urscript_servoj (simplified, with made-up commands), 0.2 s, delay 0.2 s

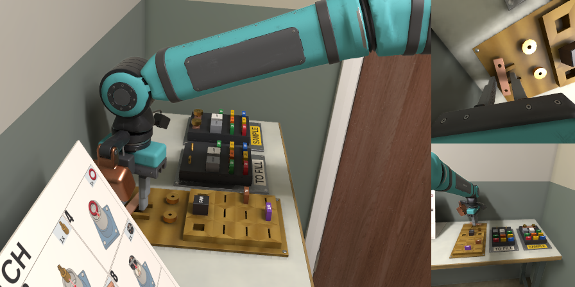R joints 26 6 107 0 67 -83, 633 -276 29, 0 0 -100, -84 54 0, 30. Camera 710 424 521, -27 -84 -46, -96 27 7
servoj([0.4489, 0.1088, 1.8600, -0.0017, 1.1711, -1.4484])
rq_move(186)

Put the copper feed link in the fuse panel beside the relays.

servoj([0.4495, 0.1099, 1.8596, -0.0011, 1.1719, -1.4405])
rq_move(255)
